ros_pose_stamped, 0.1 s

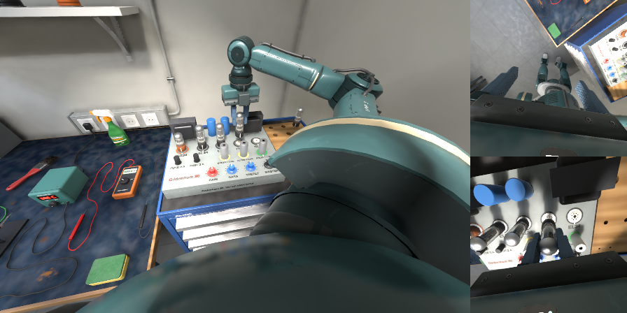R 387 -443 161, 0 0 -100, -56 -83 0, 29. L 360 142 490, 0 0 -100, 0 -100 0, 110. Base. Head -49 44. Camera 83 -62 460, 46 -54 -70, -76 -65 0
right_pose: {position: {x: 0.3874, y: -0.4429, z: 0.1608}, orientation: {x: -0.956, y: 0.295, z: -0.002, w: 0.000}}
right_gripper: {position: 0.0285}
left_pose: {position: {x: 0.3597, y: 0.1422, z: 0.4903}, orientation: {x: 1.000, y: 0.001, z: 0.001, w: 0.000}}
left_gripper: {position: 0.1100}
base: {forward: 0.0000, left: 0.0000, turn_left: 0.000}
head: {pan: -0.863, tilt: 0.775}

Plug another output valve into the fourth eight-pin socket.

right_pose: {position: {x: 0.3871, y: -0.4430, z: 0.1570}, orientation: {x: -0.956, y: 0.295, z: -0.002, w: 0.000}}
right_gripper: {position: 0.0003}
left_pose: {position: {x: 0.3597, y: 0.1423, z: 0.4903}, orientation: {x: 1.000, y: 0.001, z: 0.000, w: 0.000}}
base: {forward: -0.0002, left: 0.0000, turn_left: 0.000}
head: {pan: -0.860, tilt: 0.774}
